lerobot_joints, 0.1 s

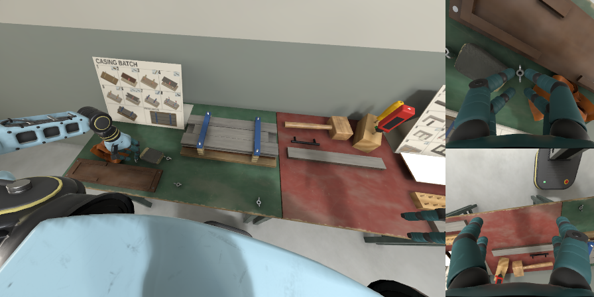R joints 81 121 -62 139 109 -99 -69, 244 -401 291, 0 0 -100, 0 100 0, 112, tips 19 -66 131, 19 66 131, -19 66 131, -19 -66 131. L joints 52 99 -84 108 85 -58 -45, 319 493 52, 0 0 -100, -57 82 0, 14, tips 18 15 131, 19 -15 131, -19 -15 131, -19 15 131. Torso joints 733. Base. Head 16 58. Camera 117 19 619, 51 15 -85, 27 -96 0
{"right_j1.pos": 80.8, "right_j2.pos": 120.7, "right_j3.pos": -62.0, "right_j4.pos": 139.2, "right_j5.pos": 108.6, "right_j6.pos": -99.2, "right_j7.pos": -68.9, "right_grip.pos": 100, "right_thumb_x.pos": 18.6, "right_thumb_y.pos": -65.9, "right_thumb_z.pos": 131.1, "right_index_x.pos": 18.6, "right_index_y.pos": 65.7, "right_index_z.pos": 131.2, "right_middle_x.pos": -18.6, "right_middle_y.pos": 65.7, "right_middle_z.pos": 131.2, "right_ring_x.pos": -18.6, "right_ring_y.pos": -65.7, "right_ring_z.pos": 131.2, "left_j1.pos": 52.4, "left_j2.pos": 99.3, "left_j3.pos": -84.2, "left_j4.pos": 108.2, "left_j5.pos": 85.3, "left_j6.pos": -58.1, "left_j7.pos": -45.0, "left_grip.pos": 12, "left_thumb_x.pos": 18.1, "left_thumb_y.pos": 14.8, "left_thumb_z.pos": 130.8, "left_index_x.pos": 18.6, "left_index_y.pos": -15.2, "left_index_z.pos": 131.2, "left_middle_x.pos": -18.6, "left_middle_y.pos": -15.0, "left_middle_z.pos": 131.2, "left_ring_x.pos": -18.6, "left_ring_y.pos": 14.9, "left_ring_z.pos": 131.2, "t1.pos": 733.2, "forward.pos": 0.0, "left.pos": 0.0, "turn_left.pos": 0.0, "pan.pos": 15.9, "tilt.pos": 58.0}

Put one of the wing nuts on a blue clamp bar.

{"right_j1.pos": 80.8, "right_j2.pos": 120.7, "right_j3.pos": -62.0, "right_j4.pos": 139.2, "right_j5.pos": 108.6, "right_j6.pos": -99.2, "right_j7.pos": -68.9, "right_grip.pos": 100, "right_thumb_x.pos": 18.6, "right_thumb_y.pos": -65.8, "right_thumb_z.pos": 131.2, "right_index_x.pos": 18.6, "right_index_y.pos": 65.7, "right_index_z.pos": 131.2, "right_middle_x.pos": -18.6, "right_middle_y.pos": 65.7, "right_middle_z.pos": 131.2, "right_ring_x.pos": -18.6, "right_ring_y.pos": -65.7, "right_ring_z.pos": 131.2, "left_j1.pos": 50.9, "left_j2.pos": 97.3, "left_j3.pos": -85.7, "left_j4.pos": 106.3, "left_j5.pos": 84.4, "left_j6.pos": -55.3, "left_j7.pos": -44.7, "left_grip.pos": 13, "left_thumb_x.pos": 18.2, "left_thumb_y.pos": 15.0, "left_thumb_z.pos": 130.8, "left_index_x.pos": 18.6, "left_index_y.pos": -15.5, "left_index_z.pos": 130.9, "left_middle_x.pos": -18.6, "left_middle_y.pos": -15.6, "left_middle_z.pos": 130.7, "left_ring_x.pos": -18.6, "left_ring_y.pos": 15.3, "left_ring_z.pos": 130.6, "t1.pos": 733.2, "forward.pos": 0.1, "left.pos": 0.2, "turn_left.pos": 0.0, "pan.pos": 16.0, "tilt.pos": 58.0}
